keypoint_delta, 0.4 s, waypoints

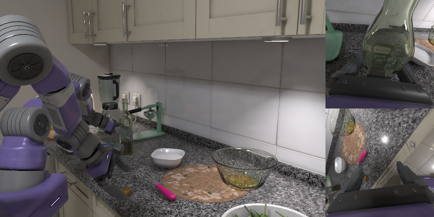R -118 386 851, 53 77 37, -6 47 -88, 94. L -179 425 1539, 87 42 24, 26 0 -96, 94. Camera 1441, 0 19 98, 100 1 0

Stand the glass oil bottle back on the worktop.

R500500500 L458480488500500501500500501
